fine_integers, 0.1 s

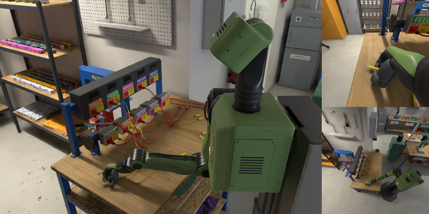R 546 -258 -4, 41 34 -85, 64 -77 0, 0, tips 18 34 105, 19 56 107, 7 43 71, -10 41 64. Base. Camera 213 601 855, 8 -88 -47, -100 -7 -3
54605,-25838,-385,-26762,-9663,-7721,10,1780,3447,10546,1907,5577,10711,662,4338,7146,-999,4052,6366,0,0,0

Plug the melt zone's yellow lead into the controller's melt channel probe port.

54607,-25850,107,-26747,-9656,-7737,22,1891,4481,10073,2071,4549,10135,663,4338,6854,-999,4052,6070,0,0,0
